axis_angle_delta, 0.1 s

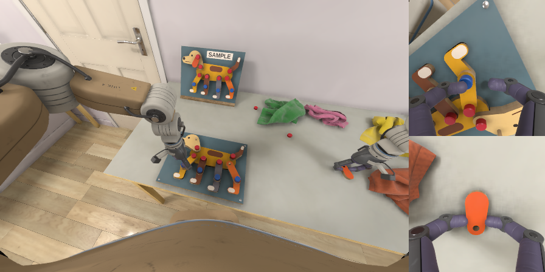R 324 -593 -2, 0 0 -100, 6 100 0, 22, tips 0 -20 129, 0 18 130. L 340 95 36, -1 -2 -100, 71 71 -2, 28, tips 0 24 130, 0 -21 125. Base. Head 0 53. Camera 93 -3 553, 60 0 -80, 0 -100 0

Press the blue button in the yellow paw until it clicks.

right position: 0.1 0.0 0.2; gripper: 0.7; thumb: 0.0 0.9 -0.4; index: 0.0 -1.4 -0.7
left position: 0.4 0.3 -0.3; rotation: 0.81 -0.51 0.27 1.4; gripper: 3.7; thumb: 0.0 0.0 0.0; index: 0.0 -0.7 1.4
base: 0.0 0.0 0.0
head: 0.1 0.0
